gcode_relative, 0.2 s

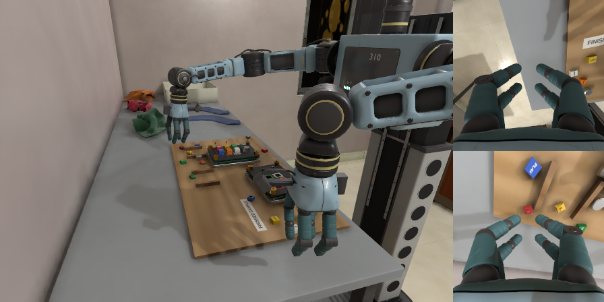R 623 -316 58, 12 4 -99, -29 96 0, 21, tips 19 -19 131, 19 18 131, -19 19 131, -19 -19 131. L 474 329 92, 0 0 -100, -22 -98 0, 22, tips 19 19 131, 19 -19 131, -19 -19 131, -19 19 131. Base. Camera 693 629 403, -25 -89 -39, -96 27 0

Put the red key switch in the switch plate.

T1 G91 G1 X-0.6 Y-7.0 Z-3.9 A0.2 B1.1 C-22.2 S21.2
